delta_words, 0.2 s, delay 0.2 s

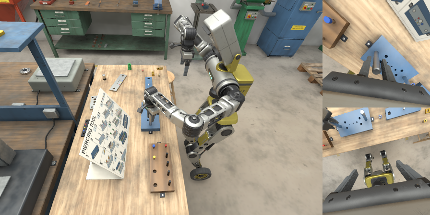R 169 588 892, 0 100 0, -7 0 100, 110. L -21 821 682, 0 100 0, -56 0 83, 29. Base. Camera 921, 4 73 69, 100 -5 0

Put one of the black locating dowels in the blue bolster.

L right 1 up 26 near 1
